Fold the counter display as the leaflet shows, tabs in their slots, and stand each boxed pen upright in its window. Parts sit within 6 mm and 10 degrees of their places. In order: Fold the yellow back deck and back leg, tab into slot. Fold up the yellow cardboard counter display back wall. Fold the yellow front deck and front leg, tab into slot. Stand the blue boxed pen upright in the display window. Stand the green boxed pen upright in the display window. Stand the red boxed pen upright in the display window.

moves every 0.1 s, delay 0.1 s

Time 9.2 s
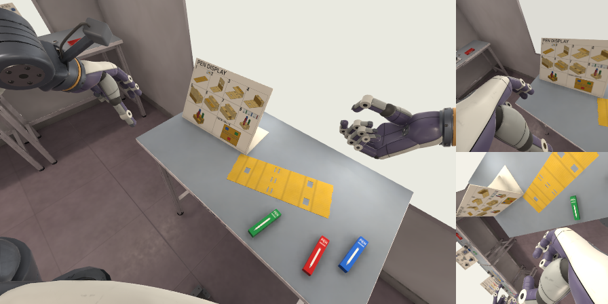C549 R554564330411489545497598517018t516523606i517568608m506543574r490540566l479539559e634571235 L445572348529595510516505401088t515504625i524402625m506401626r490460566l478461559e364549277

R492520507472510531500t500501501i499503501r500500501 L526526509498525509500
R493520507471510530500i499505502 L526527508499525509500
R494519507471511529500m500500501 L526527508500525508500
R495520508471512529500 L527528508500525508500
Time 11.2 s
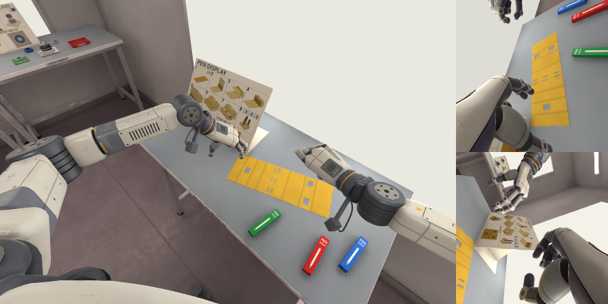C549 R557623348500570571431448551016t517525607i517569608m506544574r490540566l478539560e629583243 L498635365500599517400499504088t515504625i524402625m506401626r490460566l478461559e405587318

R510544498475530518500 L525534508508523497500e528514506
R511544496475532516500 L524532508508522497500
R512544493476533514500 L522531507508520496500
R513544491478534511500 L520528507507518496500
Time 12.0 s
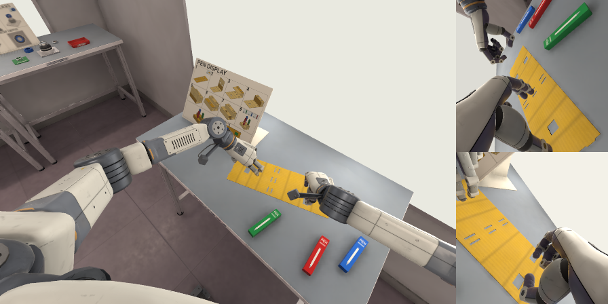C549 R566659341501599512520488597016t517525607i517569608m506544574r490540566l478539560e617597252 L516659371521593531417501556088t515504625i524402625m506401626r490460566l478461559e428598320

R506517494492516502500 L508512503504507498500
R503509497 L504506501502504499500
hold
R500500500500500499500
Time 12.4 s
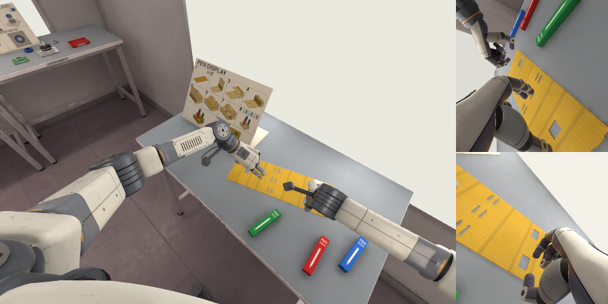C549 R568666338499600500542500591016t517525607i517569608m506544574r490540566l478539560e613602253 L520664372527591532423500564088t515504625i524402625m506401626r490460566l478461559e434601320

hold
hold
R500506500e500499501 L500507500
R500513499 L500514499
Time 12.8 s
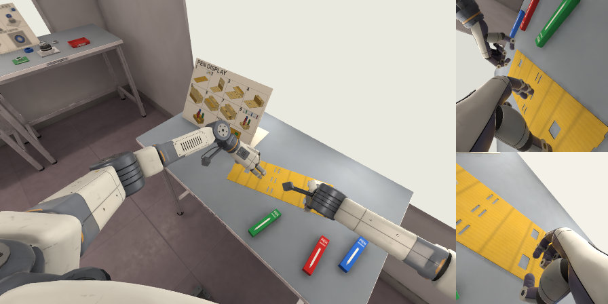C549 R568667338500600500542500591016t517525607i517569608m506544574r490540566l478539560e613602254 L520664372527591532423500564088t515504625i524402625m506401626r490460566l478461559e434601320

R500519498 L500520498
R500520498 L500520498
R499518499 L500519498
R499515500 L499516499
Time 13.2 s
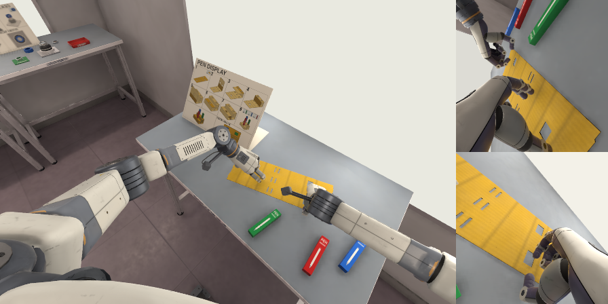C549 R568673337500600500542500591016t517525607i517569608m506544574r490540566l478539560e611604253 L520670372527591532423500564088t515504625i524402625m506401626r490460566l478461559e436603319

R499512500 L499514500
R501510501 L500516500
hold
L501515501i503501501
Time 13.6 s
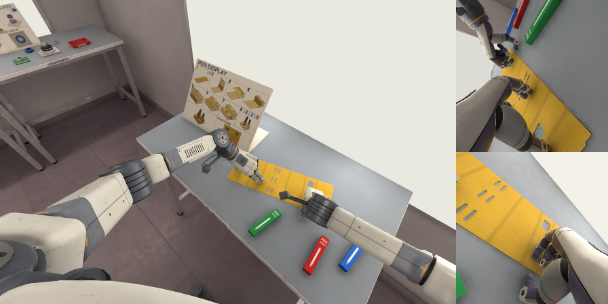C549 R568678338500600501542499591016t517525607i517569608m506544574r490540566l478539560e610606254 L520673373529590532423503564089t514505625i521401625m506401626r490460566l478461559e439605319

Lt501500500
Li504501501
Rt501500500
Rt501505500i501495500 Lt501495501i503503501m500502500r500500499l501500499
Lt501491502i502505501m500504500r500500497l501500497
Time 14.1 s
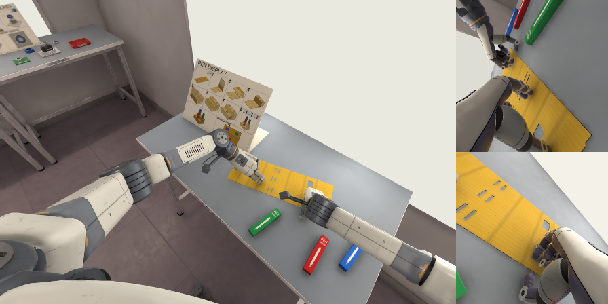C549 R568678338500600501542499591016t517525606i517568607m506544574r490540566l478539560e610606254 L520673373530590531423503564089t514505625i521401626m506401626r490460566l478461559e439605319

hold
Ri500495500 Lr500500497
Ri499500500 Lt502493501r500500497l501500498
Rt500498500 Lt502494501i503505501l501499498
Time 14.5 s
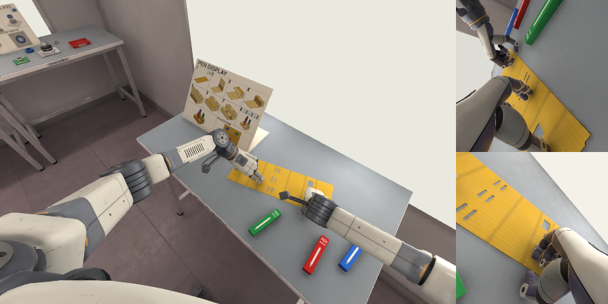C549 R568678338500600501542499591009t518530606i518564608m506544574r490540566l478539560e610606254 L520673373530590531423503564086t513504625i521401625m506405626r490460563l479461557e439605319

Rt500500499i501497499m500500499r500500499l501500499 Lt502495501i503504501r500500497l500500498
Rt500504498i501493498m500500497r500500497l501500497 Lr500499498l500500498
Rt501507497i502491496 Lt502496501m500499500l500499499
R501503501m500500497r500500497l501500497 Lt502497501i503503501r500498500
Rt501507498i502491497m500500497r500500497l501500498 Lt503498500l500500501
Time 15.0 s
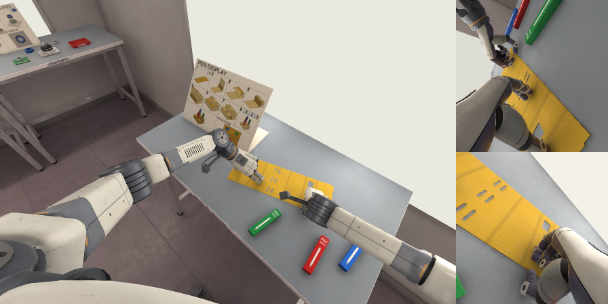C549 R569678338500600501542499591006t518532605i518562607m506544572r490540564l479539557e610606254 L520673373530590531423503564086t513504625i521400625m506405626r490459559l479460554e439605319

Ri501491497m500500497l501500498
Rm500500497r500500497l500500498 Lt503496501i503504501
Rt500507497i501490496m500500497l500500498
Rm500500497r500501497l500500498 Lt503497501i503503501
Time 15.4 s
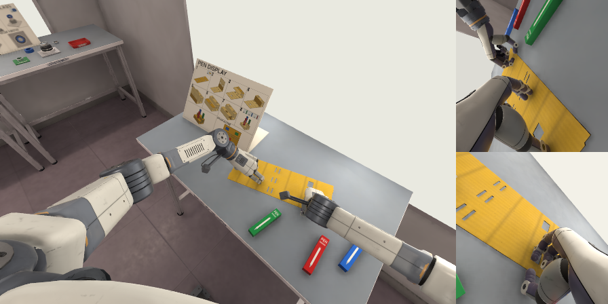C549 R569678338500600501542499591005t518533606i518562608m506544568r490540560l479540555e610606254 L520673373530590531424503564086t512504625i521401625m506404626r490458560l479460554e439605319

Rm500500497r500501497l500501498 Li503503500m500499500r499500501
Lt502496501
Rm500501498r500501498l500501498 Li502504501m501500500
hold
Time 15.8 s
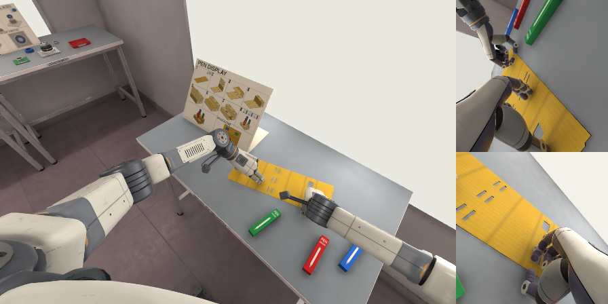C549 R569678338500600501542499591005t518533606i518562608m506544565r490541557l479540552e610606254 L520673373530590531423503564087t512504625i521401625m506404626r490458560l478460555e439605319

Lt503498500i503503501
R501502501499499500500m500501499r499501499l500501499 Lt503497500
R501501501498499499500 Lt503496501i503504501
R501500501498500498500 Lt503496501
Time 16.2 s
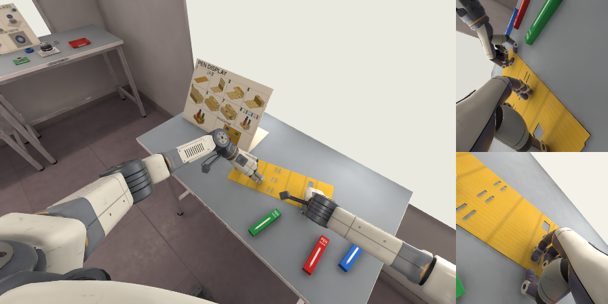C549 R569678338500600500542499591006t518533606i518562608m506545563r490542556l478541551e610606254 L520673373530590531424503564087t512504624i521400625m507404626r490458561l478460555e439605319

R501499501 Lt503497501i502503501m500499500
R501498501499500498500 Lt503498500r500501501l501500501
R501498502498500498500 Lt503499500
R501498502498500497500 Li503503501r500501502l500500502
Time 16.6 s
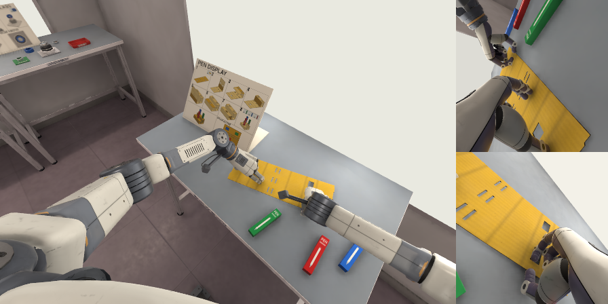C549 R569676338503600499542500591006t518533606i518562608m506545563r490542556l478542551e610606255 L520673373530590531424503565087t512504625i521400625m507403626r490459561l479460555e439605319

R501497502498500497500 Li503502501m500499500
R501495502498500496500 Lt503500501r500500502
R500493502497500495500 Lt503500500l501500501
R500492503497500493500e496495512
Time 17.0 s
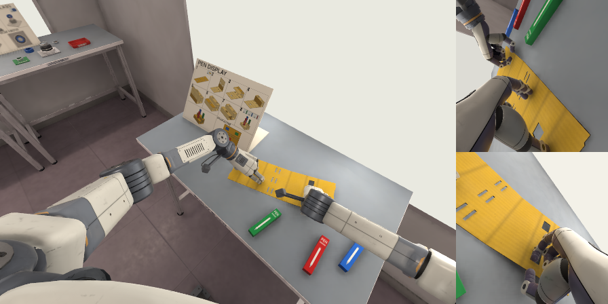C549 R568675338508600496542500591006t518533606i518561608m506545563r490542556l478542551e609605257 L520673373530590531424503565087t512504625i521400625m507403626r490459563l478460557e439605319

R499491503496500492500 Lt503497501i502504501m499501500
R497489504496500491500 Lt503495501m499502500r500500498l500500499
R496487504495500490500 Lt503497501m500501500l500500498
R494486505494500488500
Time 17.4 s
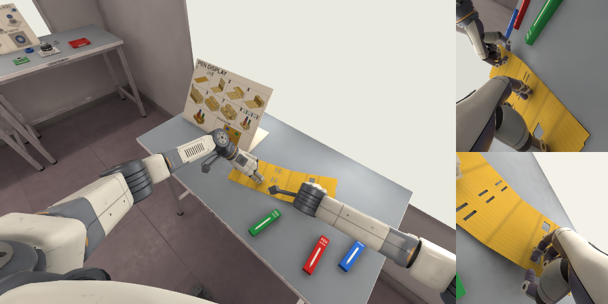C549 R568670338520598491542500591006t518532606i518561608m506545563r490542556l478542551e607604262 L520673373530590531424503565086t512503625i521400625m506404626r490459563l479460557e439605319

R491485506493500487500 Li503503501
R488485508493500487500 Lt503498500i503503500
R487486509493500486500 Lm500499500
R486487509493500485500 Ll500500501
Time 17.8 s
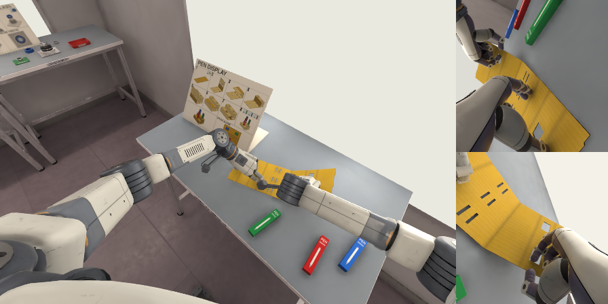C549 R565663339537591483542500591006t518532606i518561608m506545563r490542556l478542551e600603270 L520673373530590531424503565087t512504624i521400625m507404626r490459562l478460556e439605319

R485488510493500485500 Lt503499501r500500501
R483490510493500486500e468493526 Li503503501
R483492510493500487500 Lm500499500r500500502l501500501
R484494510494500487500 Lt503500500
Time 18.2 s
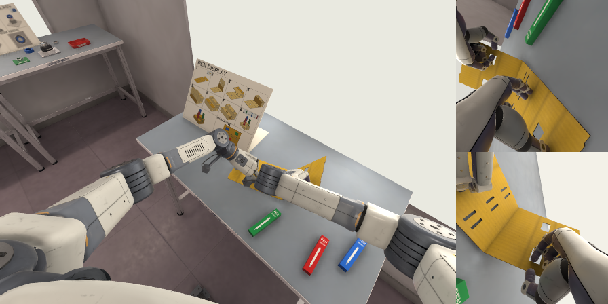C549 R559658342554580475542500591006t518532606i518561608m506545563r490542556l478542551e588601280 L520673373530590531424503565087t512504625i521400624m507403626r490459563l478460556e439605319

R485496509495500489500 Li503502501l501500501
R488498508496499491500 Lr500500501
R491500506496499493500 Ll500500501
R496501504t501506498i501494498r500501500
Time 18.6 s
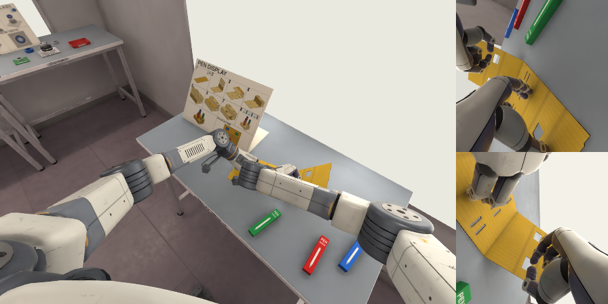C549 R554656344565569470542500591000t518538604i520554604m506545563r490542556l478542551e577599287 L520673373530590531424503565088t512504624i521400625m507402626r490459564l479460558e439605319

Rt500504499
R502502503500500500500t499498503i499500504m500498512r500498510l501497509
R502502503t499500503i499499503 Lr500500501
Rt499502502m500499509
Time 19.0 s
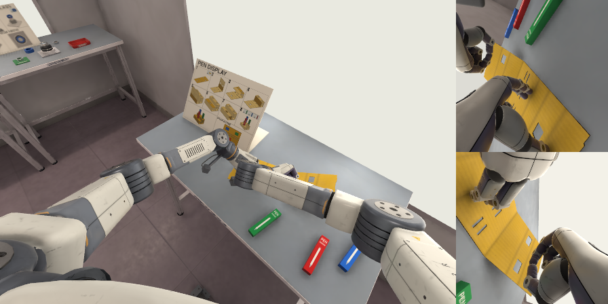C549 R553655345567567469542500591000t518539605i519552607m506543569r490541561l479539555e574599288 L520673373530590531424503565088t512504624i521400625m507402626r490459564l479460558e439605319

Rt500504501r500500503
Rt500501499 L501502502500500500500
Rt501504497i501495497m500500499r500500499l500501499
Rt501508495i502491495m500500497r500500497l501500497
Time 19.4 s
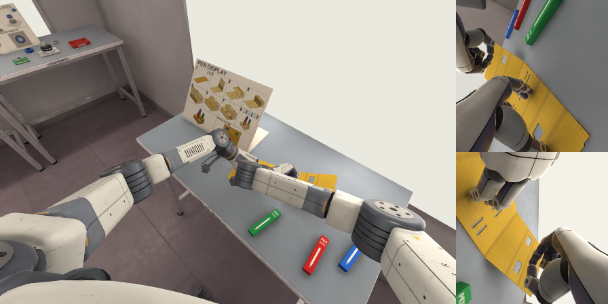C549 R553656344567568469542500591000t517540606i519552608m506543574r490540566l479539560e573599288 L520673372531590530424505565088t512504624i523401625m507402626r490459565l479460558e438605318

Rt501509495i502490494m500500497l501500497 Li500501500
Rm500500497r500500497l501501497
Ri502492495m500500498l500500498
Rt502504501i500499504r500500498l500500499
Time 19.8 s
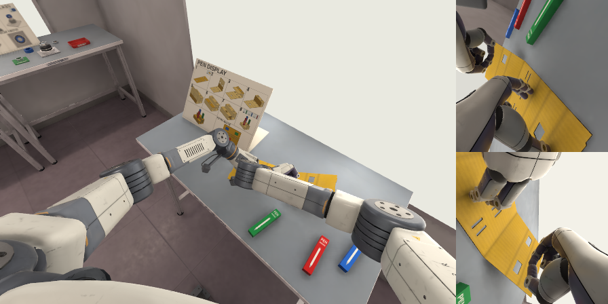C549 R553655344567568469542500591000t517540606i519550607m507543570r490540562l479540556e573599287 L520673372531590531424504565088t513504624i523401625m507402626r490459565l479460558e438605318

Rt501491511i497517516m500500501r500501500
Rt498467519i494543519m500500502r500500502l501500501
Rt497455515i497547511r500501503l500500502
Rt497461506i499538498m500500504r500500502l500500503
Rt499478499i501517496r500500502
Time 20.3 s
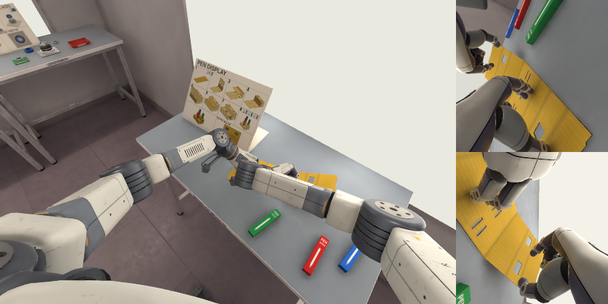C549 R553656344567568469542500591039t516512625i514590628m507543571r490541563l479539556e573599287 L520673372531590531424504565088t513504624i523400625m507402626r490459565l479460558e438605318

Rt500488497l500500502
Rr500500502
Rt500497499i500501500
L500506501
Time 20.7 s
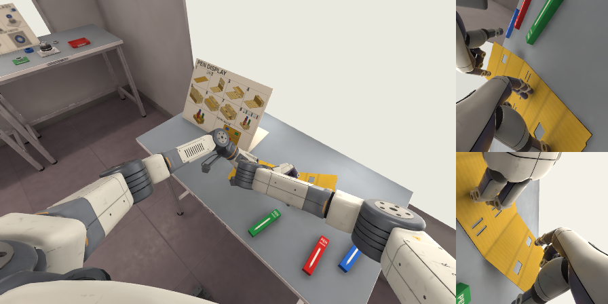C549 R553656344567568469542500591071t515489623i515606624m507543574r490541565l478539559e573599287 L520673372531590531424504565088t513504624i523400625m507402626r490459565l479460558e438605318

L500510501
L499514501
L499518501
L500518501
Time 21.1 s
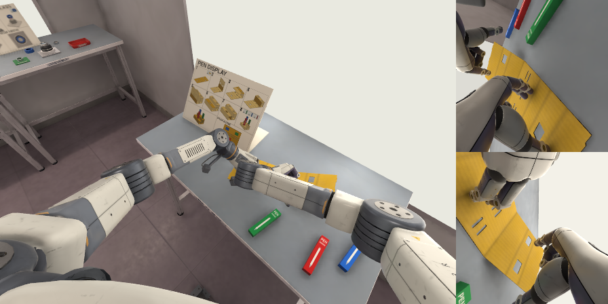C549 R553655345567568469542500591071t515487623i515604624m507543574r490541566l478539559e574599288 L520673373531590531424504565088t512504624i523400625m507402626r490459565l479460558e439605319

hold
hold
hold
R503502501500496500500t500516501i500489501
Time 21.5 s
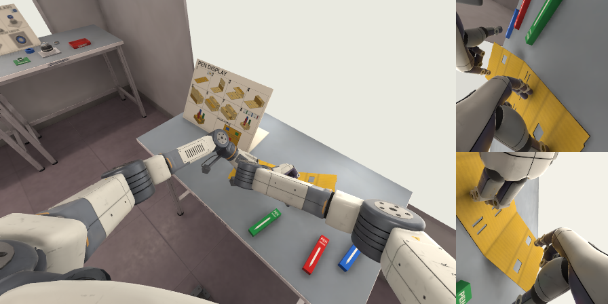C549 R553655345567568469542500591071t515487623i515604624m507543574r490541566l478539559e574599289 L520673373531590531424504565088t511505624i522401625m507402626r490459565l479460558e440605319

R505502498501493501500t500517501i500488501
R507502495502489501500t500515501i500487501
R508502494503488501500t500513500i500489500
R508501493503485501500t500514500i500488500
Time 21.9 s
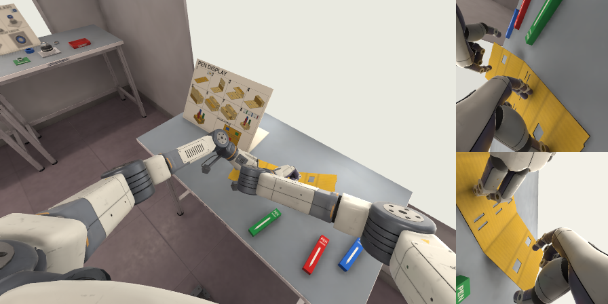C549 R554655343569569477534498594049t515504624i515592625m507543574r490541566l478539559e579599287 L520673373531590531424504565088t511505624i522401625m507402626r490459565l479460558e440605319

R509501492503484501500t500513500i500489500
R510501491503483501500t500511500i500489500
R510502491503483501500t500509500i500488500
R510502491503483501500t500500499i500497500e532490485
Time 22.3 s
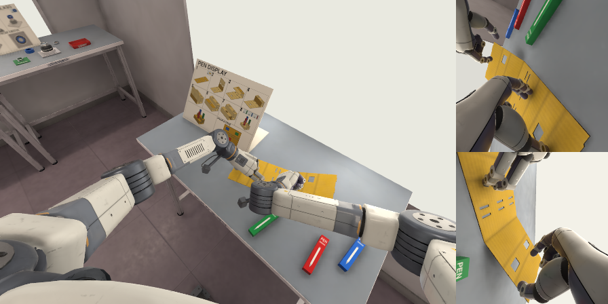C549 R557655339571570496513493599027t515518624i515578626m507543574r490541566l478539559e591598282 L520673373531590531424504565088t511505624i522401625m507402626r490459565l479460558e440605319

R511503492503483502500t501511497i501487497m500500498r500500498l501500499e531488485
R512504493504483502500t500502500i500496500m500501500r500499500l501500500e531488483
R512507494504483501500
R512509495503483501500t500500501i500499500m500500501
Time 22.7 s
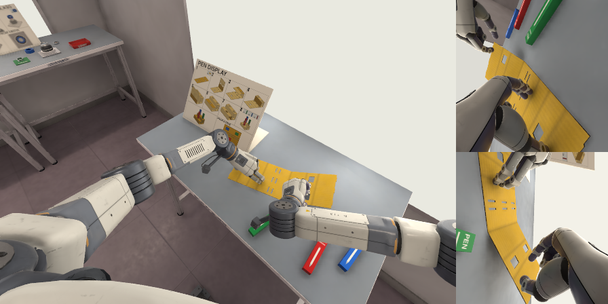C549 R561655335569571517488488599013t516527623i516566624m507543573r490540565l479539559e604594275 L520673373531590531424504565088t511505624i522401625m507402626r490459565l479460558e440605319

R513510497503482501500t501514497i502485496m500500498r500501498l500500498
R514511498503483502500t500500501i500501500m499500500r500501500l500500501
R514511498503484502500t500497501i499505501l500500501
R514511498503485502500m500500501r500500501e520487482
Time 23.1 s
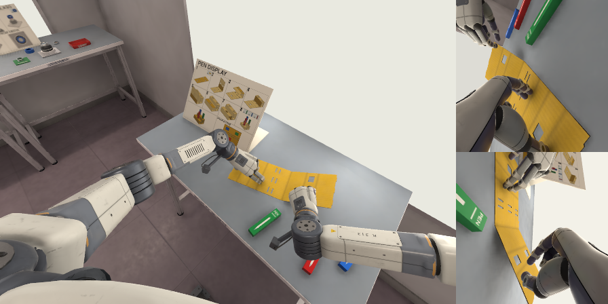C549 R565658333561570537465482592004t516533623i517559623m506544573r490540565l479539558e614590267 L520673373531590531424504565088t511505624i521401625m507402626r490459565l479460558e439605319

R513511499503485501500e517489483
R511510500503487501500t500499500e514491485
R510509501502489501500
R510507506501493501500
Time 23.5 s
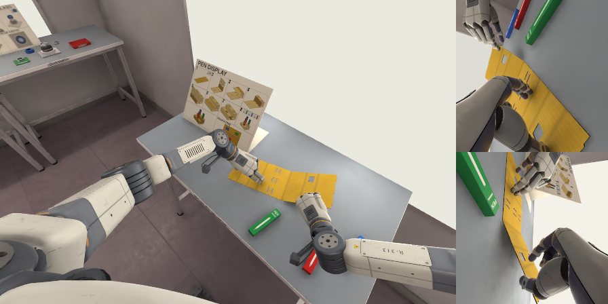C549 R569661332552569551448478582015t515526625i515568625m506544574r490540566l479539560e621586260 L520673373531590531424504565088t511505624i521401625m507402626r490459565l479460558e439605319

R511506511
R509505515
R509504515
R506504511
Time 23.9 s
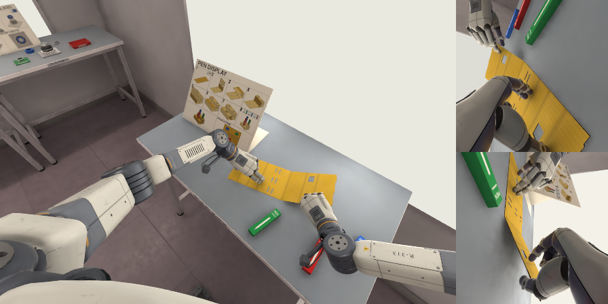C549 R573663334548568555443476579015t515526624i515568625m506544574r490540566l479539560e623585258 L520673373531590531424504565088t511505624i521401625m507402626r490459565l479460558e440605319

hold
hold
hold
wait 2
R502504505
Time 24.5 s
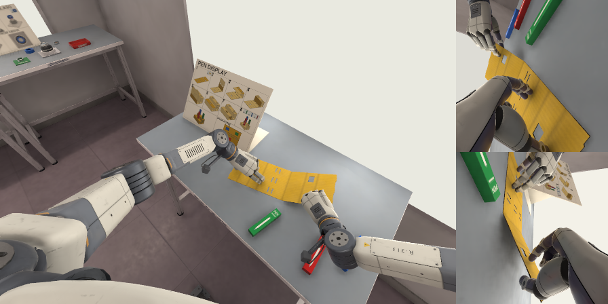C549 R574663336548568555443476579015t515526624i515568625m506544574r490540566l479539560e623585258 L520673373531590531424504565088t511505624i521401625m507402626r490459565l479460558e440605319

R502505506
R502505506
hold
hold
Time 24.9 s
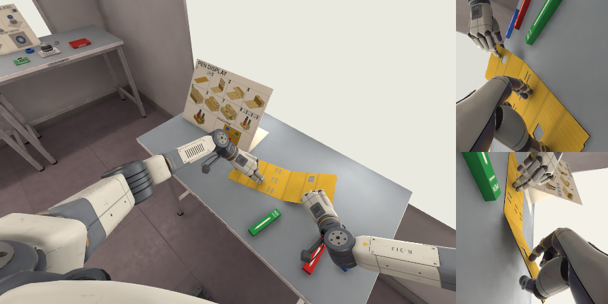C549 R574664337548568555443476579015t515526624i515568625m506544574r490540566l479539560e623585259 L520673373531590531424504565088t511505624i521401625m507402626r490459565l479460558e440605319

R500505504492497495500t500503500i500499500
R500507504485495490500t500505500i500496500
R500507504481494487500e494477526
R501508503480494487500t500506498i501495499
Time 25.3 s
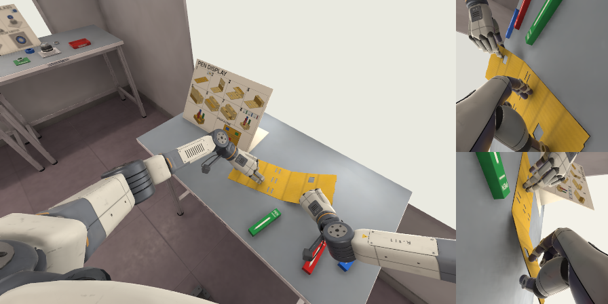C549 R574665337552570549438491578014t516527625i515567625m506544574r490540566l479539560e622583262 L520673373531590531424504565088t511505624i521401625m507402626r490459565l479460558e439605319

R502509504480494486500t501518494i503484495m500500498r500500497l500500498
R503510504480494486500t501527490i505474490m500500497e487488523
R502510503481495485500t500524491m500500497r500500497l501500497e486494520
R502510503481495485500t500518493i504474490m500500497r500500497e484497520
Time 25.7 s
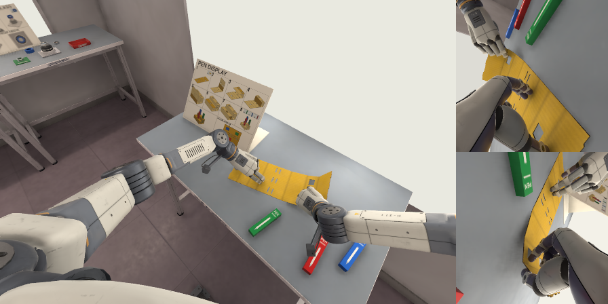C549 R574667336562570536433523571000t518540621i516566625m507544572r490540564l479539558e618575272 L521673373532590531424504565088t511505624i521401625m507402626r490459565l479460558e440605319

R502511502481495484500m500500497r500500497l501501497e479496524
R503512502482495483500t499511495i502478491m500500497r500500497e477500523
R503513501482496483500t498509496i503480493m500500497r500500497l500500498e476504521
R501512501483497483500t498506497i503484494m500500497l500500498e473506521
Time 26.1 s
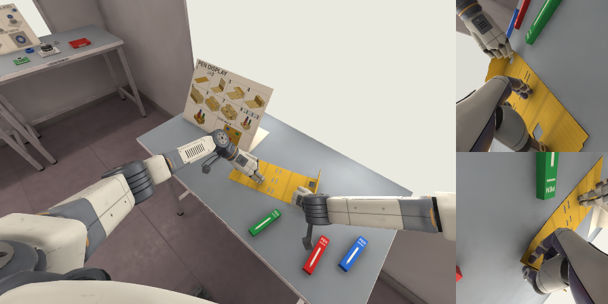C549 R573670336574562526436552556000t519541621i515564624m507544568r490540560l479540555e611574280 L521673373532590531424504565088t510504624i521400625m507402626r490459565l479460558e440605319

R495503504488498488500t498504499i503486496m500500497r500501497l500500498e477501518
R489494506t498501500i502489497m500500497l500501498e482496515
R483492509497500498500t498501500i502491498l500501498
R479495512t498503499i500496499m500501498r499501499
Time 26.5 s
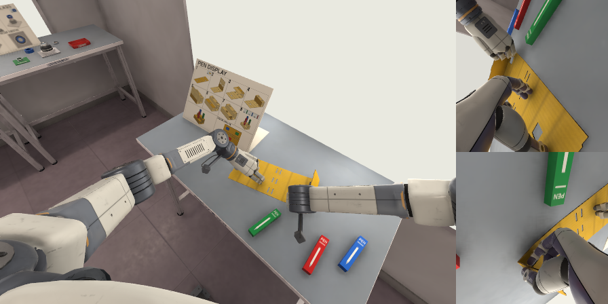C549 R571669337581554521443568547000t518538622i516558623m507544564r490541557l479541552e602574287 L520673373532590531424504565088t510504624i521400624m507402626r490459565l479460558e439605319

R479500513t497494501i498508503m499500511r500499509l501498507
R481504512m499500513r500499509
R486508510m499500512
R493510508t499506499m500501504l500500502
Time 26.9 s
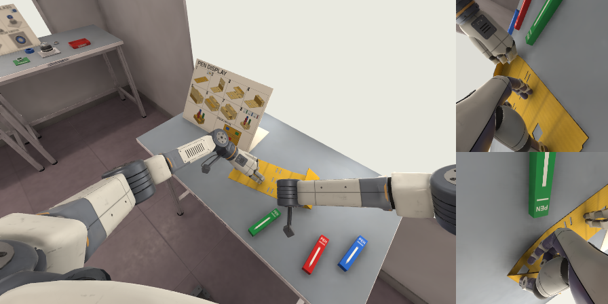C549 R563668340582554520443568546013t515525625i515562625m506543574r490540565l479539558e596574291 L520673373532590531424505565088t509504624i521400625m507402626r490459565l479460558e440605319

R498508505t499507499m500500499
R501504504t500507499
R507498501t500507499
R514492497502499501500
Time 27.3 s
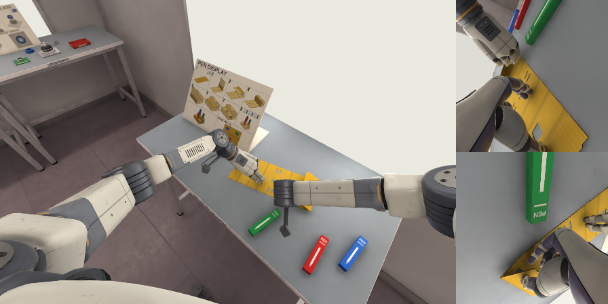C549 R562670341582554520443568546010t514529625i515563625m506544575r490540566l479539559e594576292 L520673373532590531424505565088t509504624i521400625m507402626r490459565l479460558e440605319

R518487494513495507500
R517485492525489515500t501503500
R516485491531486518500
R514487492530486517500t501501500
